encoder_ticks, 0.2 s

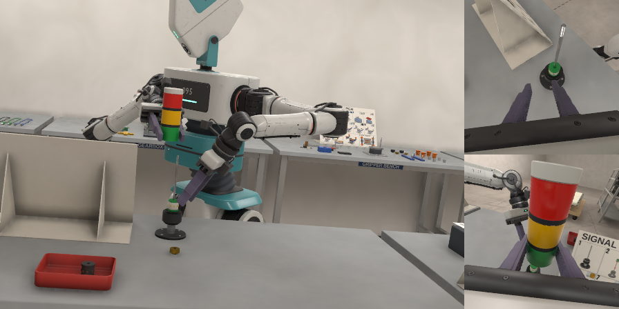R joints 55 7 -64 123 29 -65 34, 390 203 277, 43 83 -35, 89 -46 0, 54. L joints 85 85 -90 106 -65 65 -53, 427 328 128, 18 -50 -85, -93 -38 3, 45. Torso joints 352. Base. Camera 1518 1425 514, -74 -65 -16, -67 74 11
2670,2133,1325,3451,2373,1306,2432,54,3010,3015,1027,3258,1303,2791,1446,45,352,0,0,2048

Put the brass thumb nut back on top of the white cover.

2671,2047,1300,3355,2298,1311,2453,44,3038,2886,1026,3176,1140,2901,1630,45,352,0,0,2048
